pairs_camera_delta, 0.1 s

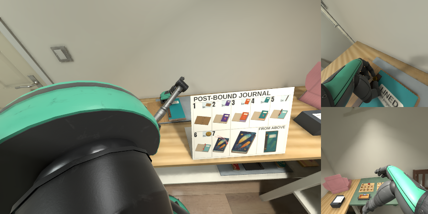R 508 116 -254, 39 -5 92, 92 -8 -39, 96, tips 15 -12 123, 21 106 124, 4 106 125, -13 107 122, -28 104 102. L 45 -34 808, 7 64 76, 94 22 -27, 6, tips 18 -30 106, 19 -59 108, 6 -43 74, -10 -40 66, -21 -39 60. Base. Head 58 38. Camera 532, -8 -75 -65

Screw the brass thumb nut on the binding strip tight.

L: position x=+0 y=+0 z=+0 grip=-6 thumb thumb_x=+0 thumb_y=-7 thumb_z=-1 index index_x=+0 index_y=+4 index_z=-3 middle middle_x=+0 middle_y=+0 middle_z=-3 ring ring_x=+0 ring_y=+0 ring_z=-3 little little_x=+0 little_y=+0 little_z=-3 | base forward=+0 left=+0 turn_left=+0.0 | head pan=-0.1 tilt=-0.1
